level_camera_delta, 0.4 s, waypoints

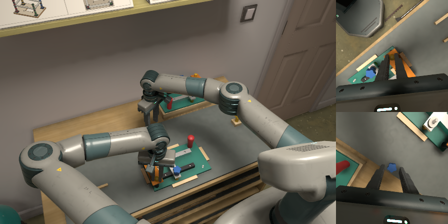R -51 946 835, 0 100 0, -61 0 -79, 47. L -18 926 530, 0 100 0, -100 0 8, 16. Base. Camera 1014, 2 72 69, 100 -3 0

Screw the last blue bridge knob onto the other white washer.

R497514502500500500500 L500504500500501499484 B500501500
